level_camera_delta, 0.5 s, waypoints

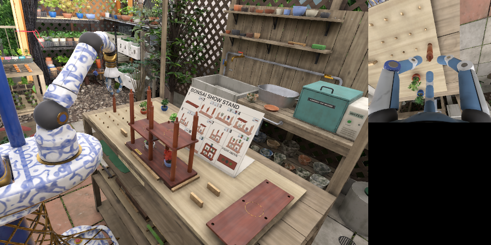R -398 480 1285, 1 100 0, 8 0 100, 36, tips 0 -26 146, 23 13 146, -23 13 147. Base. Camera 640, 4 46 89, 100 -8 0

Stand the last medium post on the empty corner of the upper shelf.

R501509500500500500501t500500500i500500500m500500500 B500500500
